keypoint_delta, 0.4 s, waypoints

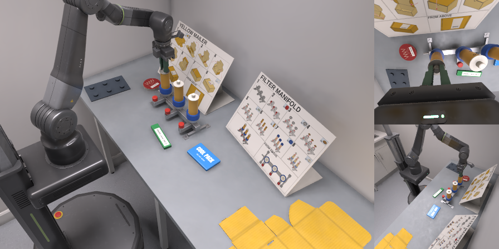R -101 882 1231, 0 100 0, 59 0 -81, 15. Base. Camera 1087, 0 71 70, 100 0 0

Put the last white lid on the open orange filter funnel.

R500503500480500528521500471 B500500500
